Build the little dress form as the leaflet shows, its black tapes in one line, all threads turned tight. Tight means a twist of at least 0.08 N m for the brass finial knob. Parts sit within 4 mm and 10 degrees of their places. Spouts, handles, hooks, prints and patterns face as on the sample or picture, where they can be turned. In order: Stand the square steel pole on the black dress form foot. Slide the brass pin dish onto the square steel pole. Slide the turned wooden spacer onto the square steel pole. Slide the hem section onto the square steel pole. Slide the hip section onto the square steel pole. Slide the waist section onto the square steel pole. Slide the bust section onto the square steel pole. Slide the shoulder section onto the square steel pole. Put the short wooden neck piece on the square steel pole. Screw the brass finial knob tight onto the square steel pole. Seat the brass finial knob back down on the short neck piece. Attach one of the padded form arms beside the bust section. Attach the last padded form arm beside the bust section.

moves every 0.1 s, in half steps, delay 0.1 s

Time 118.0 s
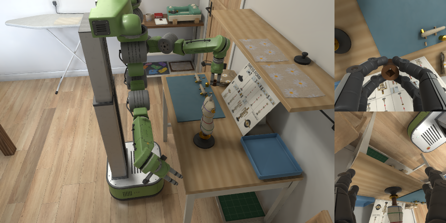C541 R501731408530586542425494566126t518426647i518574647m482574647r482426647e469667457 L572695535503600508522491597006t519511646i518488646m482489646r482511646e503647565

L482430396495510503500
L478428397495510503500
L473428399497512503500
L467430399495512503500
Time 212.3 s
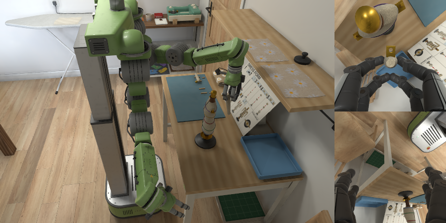C541 R506731372530586542425494566126t518426647i518574647m482574647r482426647e474668421 L579674472509600497560497580019t519518646i518482647m482494646r482506646e514639515

L460504420506562500500
L451506422508568500500
L440512437513570504500
L432518456519568506500
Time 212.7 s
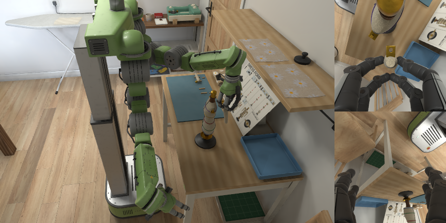C541 R506731371530586542425494566126t518426647i518574647m482574647r482426647e474668421 L572675456508600499588493548019t519518646i518482647m482494646r482506646e512638505

L432526483522562509500e471486472
Re502502494 L441534507524552512500
L461534525518534510500
L481534534513518506500
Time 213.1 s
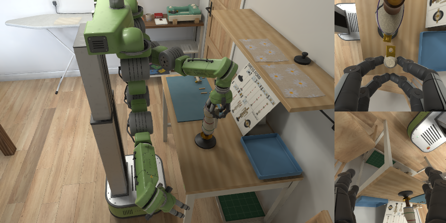C541 R506730371530586542425494566126t518426647i518574647m482574647r482426647e474667421 L559680450505599512600495503019t519518646i518482647m482494646r482506646e506636499

L495514523
L496506511
hold
L496498501502500501500
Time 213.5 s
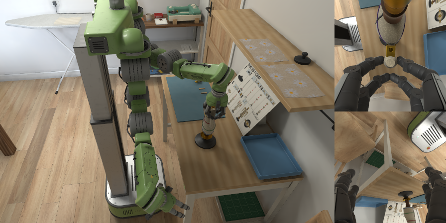C541 R506731372530586542425494566126t518426647i518574647m482574647r482426647e474668421 L557685455503598517600498495019t519518646i518482647m482494646r482506646e504640501

hold
hold
L499498504495500503500
L501500503492500504500
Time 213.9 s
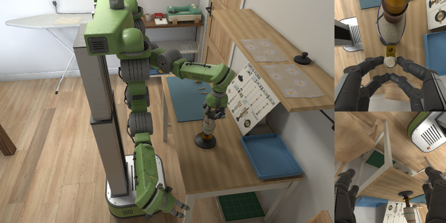C541 R506731371530586542425494566126t518426647i518574647m482574647r482426647e474668421 L557685455503598518600498495019t519518646i518482647m482494646r482506646e504640500

L501506503e506498502
L499512504e503500499
L497512503e501504498
L496514501e501510498
